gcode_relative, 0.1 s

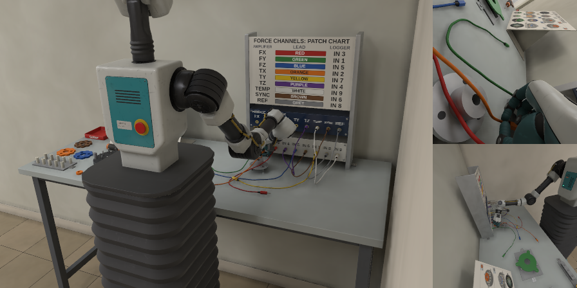R 620 -141 35, 40 10 -91, 9 99 15, 0, tips 16 38 106, 20 53 109, 7 45 65, -10 43 57, -21 41 52. Base. Camera -927 -660 736, 84 40 -36, 42 -91 -5

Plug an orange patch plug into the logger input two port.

G91 G1 X1.8 Y-0.3 Z1.5 A0.0 B0.1 C-1.9 S0.0
